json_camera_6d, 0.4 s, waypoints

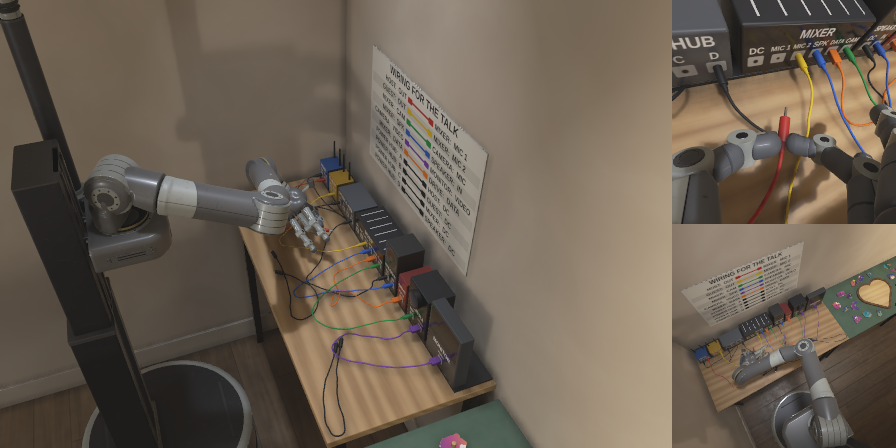R -49 16 2034, 69 67 27, -8 44 -89, 4, tips 0 -15 159, 30 97 175, 0 12 161, -30 94 176. Base. Camera 1382, -1 -77 -64
{"arm": {"position": [-0.049, 0.016, 2.034], "rotation": [0.718, -0.597, -0.358, -0.078, 0.442, -0.894], "gripper": 0.004, "thumb": [0.000, -0.015, 0.159], "index": [0.030, 0.097, 0.175], "middle": [0.000, 0.012, 0.161], "ring": [-0.030, 0.094, 0.176]}, "base": [0.000, 0.000, 0.000]}

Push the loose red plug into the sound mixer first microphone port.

{"arm": {"position": [-0.006, 0.031, 2.026], "rotation": [0.660, -0.723, -0.204, 0.165, 0.405, -0.899], "gripper": 0.000, "thumb": [0.000, 0.003, 0.147], "index": [0.030, 0.094, 0.177], "middle": [0.000, -0.016, 0.141], "ring": [-0.030, 0.095, 0.176]}, "base": [0.000, 0.000, 0.000]}
